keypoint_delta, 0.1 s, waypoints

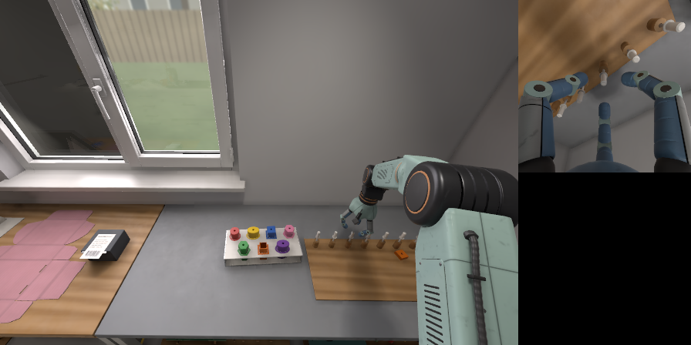R 382 634 511, 0 100 2, -32 -2 95, 50, tips 0 -33 146, 29 17 147, -29 16 147. Base. Camera 799, 0 58 81, 100 0 0

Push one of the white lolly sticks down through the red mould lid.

R573508505506501499501500507t500500500i500500500m500500500 B500500500
